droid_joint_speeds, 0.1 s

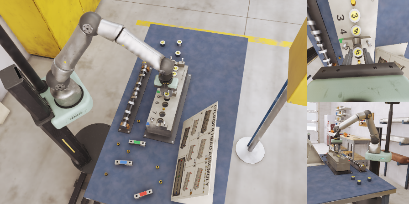R joints 14 36 -35 95 23 57 83, 465 -340 156, 0 -1 -100, 65 -76 0, 32. Torso joints 575. Base. Camera 64 -971 1347, 23 46 -86, 83 -55 -7

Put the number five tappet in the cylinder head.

[0.03, 0.05, 0.01, -0.04, 0.02, 0.00, -0.01, 1.00, 0.000, 0.000, 0.000, 0.00]
